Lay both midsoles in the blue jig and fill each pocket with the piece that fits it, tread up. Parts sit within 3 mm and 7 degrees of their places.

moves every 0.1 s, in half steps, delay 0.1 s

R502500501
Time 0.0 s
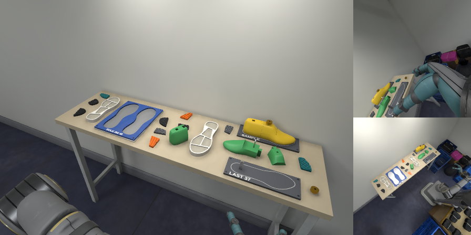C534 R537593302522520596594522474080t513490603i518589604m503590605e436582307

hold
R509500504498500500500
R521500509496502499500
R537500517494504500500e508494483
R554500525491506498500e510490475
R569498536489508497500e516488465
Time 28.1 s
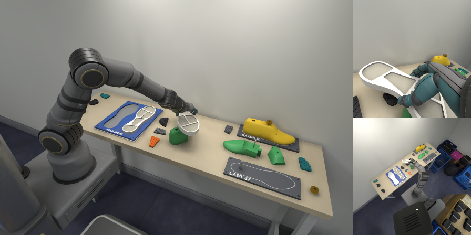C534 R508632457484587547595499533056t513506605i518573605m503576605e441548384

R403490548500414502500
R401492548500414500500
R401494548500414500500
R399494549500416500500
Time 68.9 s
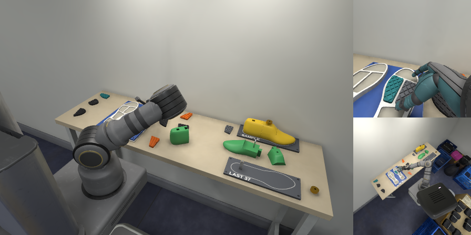C534 R462647486446576536554498584048t513497605i512580605m505537558e494573383

R523464484484500479500m500500503
R523490484485500481500
R516504490
R511506495494500493500
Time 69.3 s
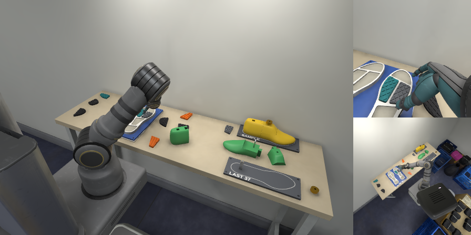C534 R465643483454584529554500584047t513499605i512580605m505537562e480557385

hold
hold
hold
hold
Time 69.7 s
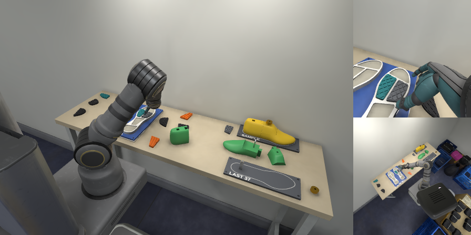C534 R466643483456585528553500585047t513499605i512580605m505537562e479556386

hold
R525502494500512500500t500502500i500499500
R555502488500526502500t500504501i500496501m500500499
R592502478500542502500t500501500i500498500m500499500
R619500473503554503500t500501500m500499500e518506464
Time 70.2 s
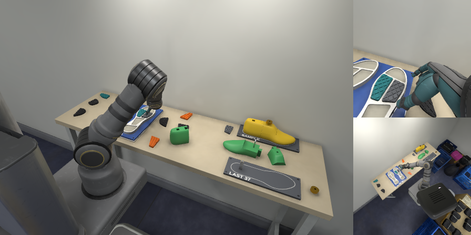C534 R472644482458585533562500579043t513501605i512577606m505537562e480556384

R637500469502564501500t500504500i500496500m500500499e518506464
R644500467505568503500t500500499i500500499m500501500
R648500466502570501500t500501500i500499500
R648500466505572503500t500505500i501494500m500500499
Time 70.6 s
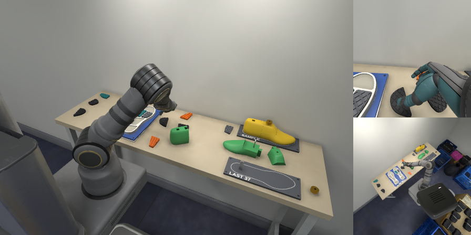C534 R491643478468584545582500558040t513503605i512575605m505537562e482557380

R649502468504572501500t499500500i500501500m500500501
R651502467504572501500t500499500e516516504
R649502468504572501500i500504500m500500501e519522510
R649502468504570499500e522526515
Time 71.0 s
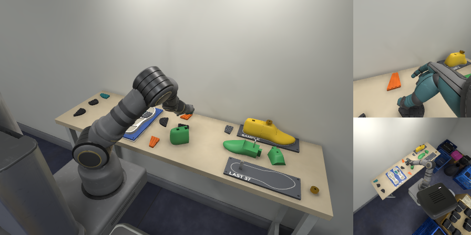C534 R517644473489582556598501518041t513503605i513576605m505537563e485559379

R647504468504570499500e524534523
R649506470504570499500e526540528
R647510470504572499500e529550534
R647512470504572499500
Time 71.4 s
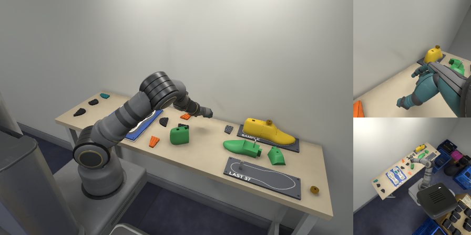C534 R538644469508581558599501486041t513502605i513576605m505537563e488563381

R640518472503568497500
R630524475503564497500
R603534482503550497500
R573538487501536498500
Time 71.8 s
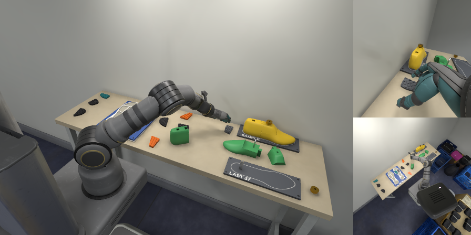C534 R562648464530580552586501449041t513502605i513576606m505537563e493575389

R542530493501520498500
R522518496
hold
R502502500
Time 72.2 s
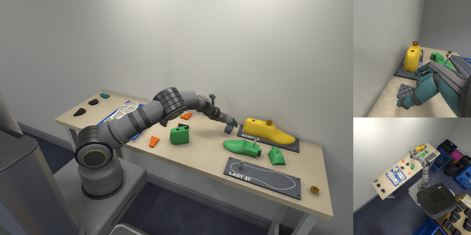C534 R567652463535579550581500442041t513502605i513576606m505537563e494580392

hold
hold
hold
R500516502t500501500i500498500
R500534502t500503500i500496500
